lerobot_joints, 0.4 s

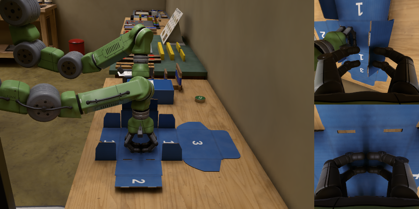R joints -16 1 56 42 138 122 -25, 539 -68 -5, 2 0 -100, -100 2 -2, 3, tips 18 -11 126, 18 8 125, -18 8 125, -18 -8 126. L joints -8 5 59 57 127 163 33, 536 59 143, -1 -31 -95, 2 95 -31, 28, tips 18 22 130, 18 -22 131, -18 -22 131, -18 22 131. Torso joints 675. Base. Camera 517 -962 603, 8 90 -42, 100 -7 4
{"right_j1.pos": -15.8, "right_j2.pos": 1.5, "right_j3.pos": 56.1, "right_j4.pos": 41.5, "right_j5.pos": 138.1, "right_j6.pos": 121.6, "right_j7.pos": -25.1, "right_grip.pos": 2, "right_thumb_x.pos": 18.4, "right_thumb_y.pos": -10.6, "right_thumb_z.pos": 125.5, "right_index_x.pos": 18.4, "right_index_y.pos": 8.3, "right_index_z.pos": 125.1, "right_middle_x.pos": -18.4, "right_middle_y.pos": 8.2, "right_middle_z.pos": 125.2, "right_ring_x.pos": -18.4, "right_ring_y.pos": -7.8, "right_ring_z.pos": 125.5, "left_j1.pos": -7.7, "left_j2.pos": 5.4, "left_j3.pos": 59.0, "left_j4.pos": 57.1, "left_j5.pos": 127.1, "left_j6.pos": 162.9, "left_j7.pos": 33.1, "left_grip.pos": 22, "left_thumb_x.pos": 18.4, "left_thumb_y.pos": 21.6, "left_thumb_z.pos": 130.1, "left_index_x.pos": 18.4, "left_index_y.pos": -22.2, "left_index_z.pos": 130.7, "left_middle_x.pos": -18.4, "left_middle_y.pos": -22.2, "left_middle_z.pos": 130.7, "left_ring_x.pos": -18.4, "left_ring_y.pos": 22.2, "left_ring_z.pos": 130.8, "t1.pos": 674.6, "forward.pos": 0.0, "left.pos": 0.0, "turn_left.pos": 0.0}

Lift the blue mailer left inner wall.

{"right_j1.pos": -15.9, "right_j2.pos": 1.7, "right_j3.pos": 54.6, "right_j4.pos": 41.1, "right_j5.pos": 138.7, "right_j6.pos": 120.4, "right_j7.pos": -24.3, "right_grip.pos": 12, "right_thumb_x.pos": 18.4, "right_thumb_y.pos": -15.2, "right_thumb_z.pos": 130.5, "right_index_x.pos": 18.4, "right_index_y.pos": 15.1, "right_index_z.pos": 130.0, "right_middle_x.pos": -18.4, "right_middle_y.pos": 14.4, "right_middle_z.pos": 130.1, "right_ring_x.pos": -18.4, "right_ring_y.pos": -14.8, "right_ring_z.pos": 130.5, "left_j1.pos": -7.5, "left_j2.pos": 3.7, "left_j3.pos": 66.3, "left_j4.pos": 51.7, "left_j5.pos": 124.0, "left_j6.pos": 164.9, "left_j7.pos": 30.9, "left_grip.pos": 22, "left_thumb_x.pos": 18.4, "left_thumb_y.pos": 21.5, "left_thumb_z.pos": 131.1, "left_index_x.pos": 18.4, "left_index_y.pos": -22.0, "left_index_z.pos": 130.3, "left_middle_x.pos": -18.4, "left_middle_y.pos": -22.4, "left_middle_z.pos": 130.8, "left_ring_x.pos": -18.4, "left_ring_y.pos": 21.9, "left_ring_z.pos": 130.1, "t1.pos": 673.7, "forward.pos": 0.0, "left.pos": 0.1, "turn_left.pos": 0.0}
